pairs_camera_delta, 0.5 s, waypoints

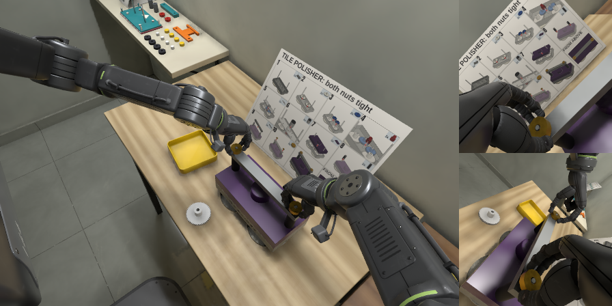R 147 120 612, 2 61 80, -58 -64 50, 26, tips 13 21 105, 21 59 106, 6 60 105, -8 36 48, -19 35 44. L 17 -12 716, -1 62 78, -84 42 -34, 24, tips 14 -21 104, 21 -58 105, 4 -59 106, -8 -34 49, -18 -34 44. Base. Camera 724, 0 -62 -79

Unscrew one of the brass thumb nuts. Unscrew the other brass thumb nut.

R: position x=+0 y=-1 z=-2 rotation rx=+1.4 ry=+25.9 rz=+33.1 grip=+10 thumb thumb_x=-1 thumb_y=-5 thumb_z=+0 index index_x=-1 index_y=+6 index_z=+0 middle middle_x=+0 middle_y=+5 middle_z=+0 ring ring_x=+0 ring_y=-1 ring_z=+3 little little_x=+1 little_y=-2 little_z=+4 | L: position x=+0 y=-2 z=+0 rotation rx=-0.7 ry=+16.5 rz=+21.5 grip=+14 thumb thumb_x=-2 thumb_y=+7 thumb_z=+0 index index_x=-1 index_y=-7 index_z=+0 middle middle_x=+1 middle_y=-5 middle_z=+0 ring ring_x=-1 ring_y=+0 ring_z=+2 little little_x=+1 little_y=+0 little_z=+1 | base forward=+0 left=+0 turn_left=+0.0
